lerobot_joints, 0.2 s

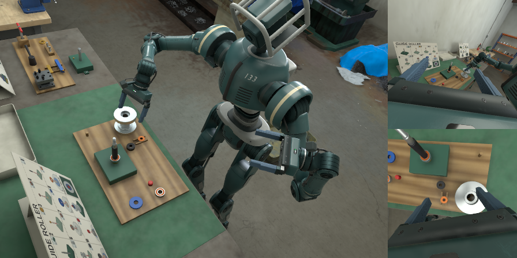R joints 47 58 -49 124 -121 85 39, 449 -231 157, 39 11 -92, 27 -96 0, 108. L joints 5 39 54 132 -65 83 -15, 327 307 423, 62 -78 -7, -78 -62 6, 110. Torso joints 480. Base. Camera 918 606 1095, -50 -48 -72, -79 59 15
{"right_j1.pos": 46.8, "right_j2.pos": 58.2, "right_j3.pos": -48.7, "right_j4.pos": 123.8, "right_j5.pos": -121.4, "right_j6.pos": 85.2, "right_j7.pos": 38.5, "right_grip.pos": 99, "left_j1.pos": 5.1, "left_j2.pos": 38.6, "left_j3.pos": 53.7, "left_j4.pos": 131.6, "left_j5.pos": -64.8, "left_j6.pos": 83.5, "left_j7.pos": -15.0, "left_grip.pos": 100, "t1.pos": 480.4, "forward.pos": 0.0, "left.pos": 0.0, "turn_left.pos": 0.0}

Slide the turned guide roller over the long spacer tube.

{"right_j1.pos": 43.5, "right_j2.pos": 65.0, "right_j3.pos": -46.6, "right_j4.pos": 124.1, "right_j5.pos": -119.1, "right_j6.pos": 81.7, "right_j7.pos": 37.6, "right_grip.pos": 100, "left_j1.pos": 5.1, "left_j2.pos": 38.6, "left_j3.pos": 53.7, "left_j4.pos": 131.6, "left_j5.pos": -64.9, "left_j6.pos": 83.5, "left_j7.pos": -15.0, "left_grip.pos": 100, "t1.pos": 480.4, "forward.pos": 0.0, "left.pos": 0.0, "turn_left.pos": 0.0}
